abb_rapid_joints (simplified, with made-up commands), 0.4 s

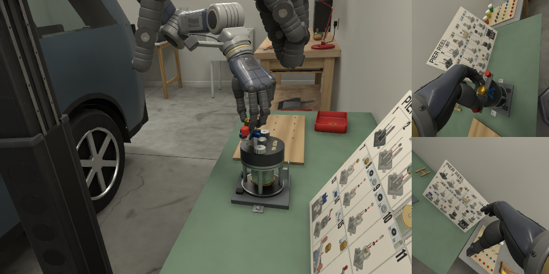R joints 93 49 -53 120 60 -100 1, 369 -393 1248, 0 0 -100, 100 0 0, 96, tips 15 -12 123, 21 106 124, 4 106 125, -13 107 122, -28 104 102. L joints 40 40 -93 98 42 -57 -3, 412 -14 1036, 0 0 -100, -50 86 0, 28, tips 15 -25 124, 24 -68 126, 6 -68 126, -10 -41 62, -22 -40 55. Torso joints 817. Base. Camera 387 -644 1288, -11 90 -42, 99 8 -8
T_ROB_R: MoveAbsJ [92.6,48.9,-52.8,120.5,60.5,-99.7,0.6], v10, fine, tool0;
T_ROB_R: g_MoveTo 96.0;
T_ROB_R: Set_thumb [14.9,-12.0,123.1];
T_ROB_R: Set_index [21.1,105.6,124.2];
T_ROB_R: Set_middle [3.9,106.3,125.3];
T_ROB_R: Set_ring [-12.6,106.7,121.6];
T_ROB_R: Set_little [-28.2,104.4,102.2];
T_ROB_L: MoveAbsJ [40.1,39.6,-92.7,97.7,41.7,-57.3,-3.5], v10, fine, tool0;
T_ROB_L: g_MoveTo 28.0;
T_ROB_L: Set_thumb [15.2,-25.0,124.4];
T_ROB_L: Set_index [23.9,-68.4,125.6];
T_ROB_L: Set_middle [6.4,-67.7,125.7];
T_ROB_L: Set_ring [-9.8,-41.0,61.8];
T_ROB_L: Set_little [-21.6,-39.8,54.9];
Set_torso [817.3];
Set_base [0.0,0.0,0.0];

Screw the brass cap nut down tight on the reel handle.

T_ROB_R: MoveAbsJ [92.3,49.2,-52.7,120.3,60.5,-99.7,0.8], v10, fine, tool0;
T_ROB_L: MoveAbsJ [26.2,21.8,-81.6,101.4,-5.6,-79.1,48.8], v200, fine, tool0;
T_ROB_L: g_MoveTo 27.9;
T_ROB_L: Set_thumb [15.0,-25.2,124.4];
T_ROB_L: Set_middle [6.4,-67.6,125.6];
T_ROB_L: Set_ring [-9.9,-41.1,64.8];
T_ROB_L: Set_little [-20.8,-39.1,59.8];
Set_torso [816.1];
Set_base [0.0,0.1,0.0];
